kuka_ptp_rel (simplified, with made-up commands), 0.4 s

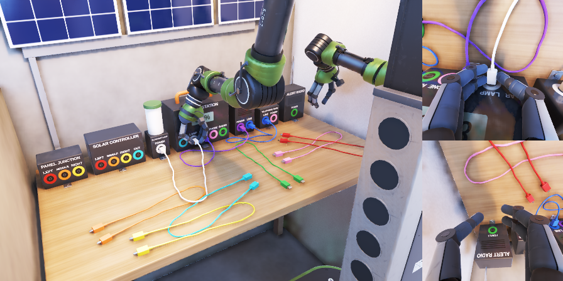R joints -9 -12 114 -41 -97 -84, 418 -244 134, 17 0 -99, 0 100 0, 31, tips 0 -24 145, 12 23 146, -12 23 147. L joints -4 11 75 -34 -84 -84, 549 238 45, 8 -11 -99, 4 99 -10, 14, tips 0 15 144, 12 -17 147, -12 -16 147. Torso joints 734. Base. Camera -452 679 584, 80 -40 -45, -47 -88 -4

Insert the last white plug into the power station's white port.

R: GRIP(30.7)
L: PTP_REL {A1 -0.03, A2 -0.13, A3 0.15, A4 0.00, A5 -0.03, A6 0.02}
L: GRIP(21.8)
L: SET_thumb({thumb_x 0.0, thumb_y 2.9, thumb_z 0.5})
L: SET_index({index_x 0.0, index_y -3.2, index_z -0.7})
L: SET_middle({middle_x 0.0, middle_y -5.3, middle_z -0.7})
